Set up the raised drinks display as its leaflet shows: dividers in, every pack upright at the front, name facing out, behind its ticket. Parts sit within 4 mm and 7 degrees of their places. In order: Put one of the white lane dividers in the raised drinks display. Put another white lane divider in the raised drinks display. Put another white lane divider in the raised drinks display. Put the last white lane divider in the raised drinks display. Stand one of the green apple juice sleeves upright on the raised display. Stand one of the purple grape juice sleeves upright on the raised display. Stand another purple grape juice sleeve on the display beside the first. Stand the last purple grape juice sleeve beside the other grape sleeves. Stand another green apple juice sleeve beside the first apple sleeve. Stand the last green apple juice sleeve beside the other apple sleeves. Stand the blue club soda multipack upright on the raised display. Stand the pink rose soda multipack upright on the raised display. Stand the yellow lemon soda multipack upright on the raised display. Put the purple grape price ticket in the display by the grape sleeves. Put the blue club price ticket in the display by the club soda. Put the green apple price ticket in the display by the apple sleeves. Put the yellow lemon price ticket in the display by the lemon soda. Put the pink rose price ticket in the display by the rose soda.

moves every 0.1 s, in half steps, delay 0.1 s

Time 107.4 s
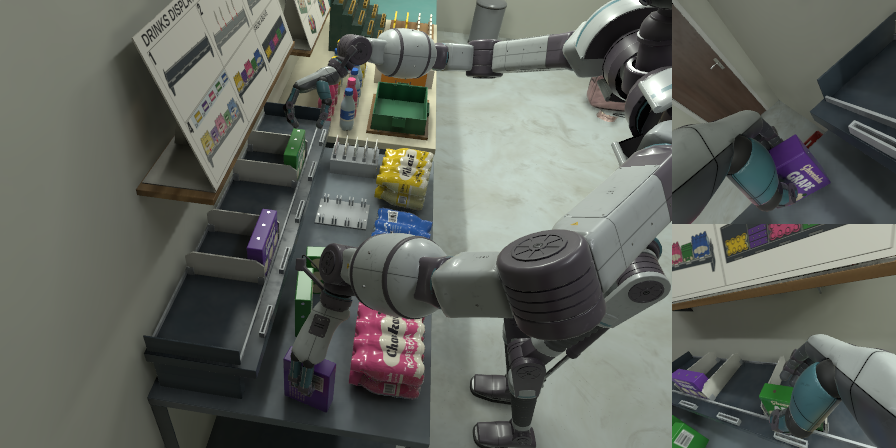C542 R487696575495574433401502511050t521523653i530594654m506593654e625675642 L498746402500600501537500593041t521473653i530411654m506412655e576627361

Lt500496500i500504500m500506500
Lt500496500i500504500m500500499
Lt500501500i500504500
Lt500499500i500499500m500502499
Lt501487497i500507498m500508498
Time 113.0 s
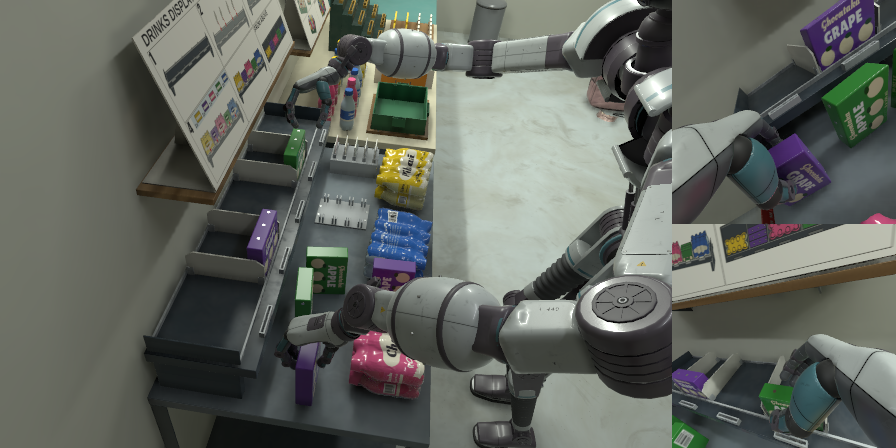C542 R487697575495574432401502511050t521523653i530594654m506593654e625675642 L497746410499600501599501486039t522471653i530412654m506412655e597629343

L500500500t500507500i500492500m500494499
Lt500503500i499498500m500498500
hold
Li500503500
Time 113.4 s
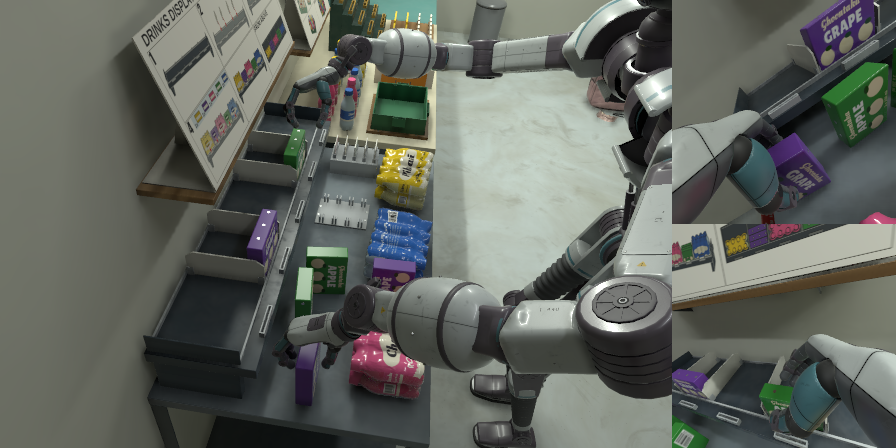C542 R487696575495574433401502511050t521523653i530594654m506593654e625675642 L497746410499600501599501486053t522479653i530405654m506405655e597629343

hold
Li500501500
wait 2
L500482500
L500464500
L498446501e513474491
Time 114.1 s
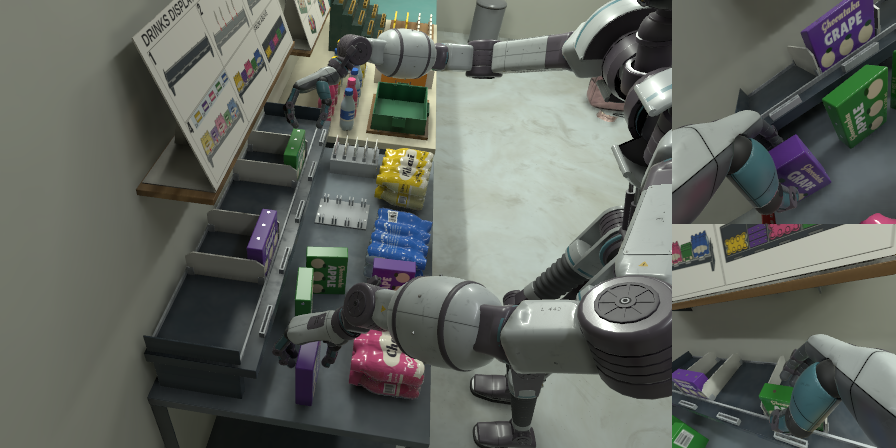C542 R487696575495574432401502510050t521523653i530594654m506593654e625675642 L497742410499600501599501486053t522479653i530406654m506405655e599628342

L500438500
L500426500
L502424499
L501426502502500499500
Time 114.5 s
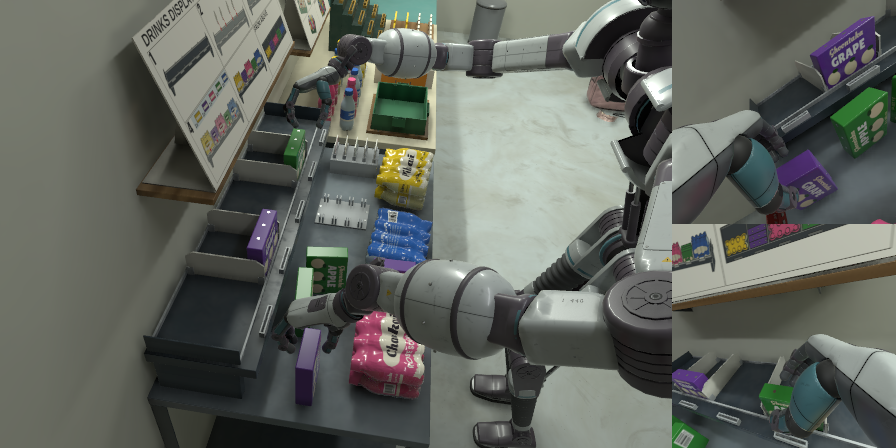C542 R487697575495574432401502510050t521523653i530594654m506593654e625675642 L497728410499600501599501486053t522479653i530406654m506405655e604623339

L501436502
L501454502e511484495
L500466500502500499500e508484497
L500480500
